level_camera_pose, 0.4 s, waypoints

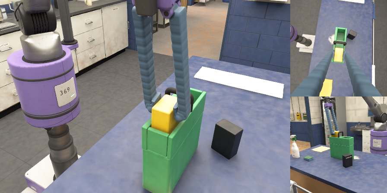R 57 331 504, 13 97 21, 86 -1 -51, 49. Camera 618, 0 52 86, 100 0 0
R514583376513597521586499449049

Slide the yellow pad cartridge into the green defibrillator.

R514585376513597520586499449039
